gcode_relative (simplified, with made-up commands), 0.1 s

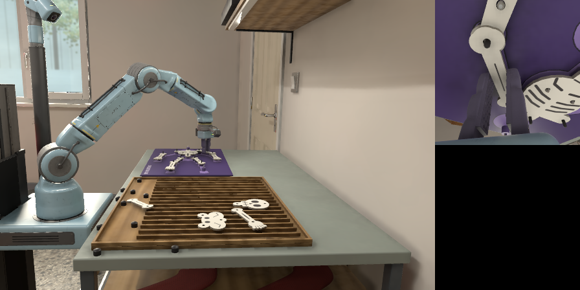R 552 345 892, 1 0 -100, -71 -70 0, 16. Base. Camera 495 -1087 1173, 8 98 -18, 100 -7 2

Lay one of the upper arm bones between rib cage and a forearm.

G91 G1 X0.0 Y0.0 Z0.0 A0.0 B0.0 C0.0 S33.1
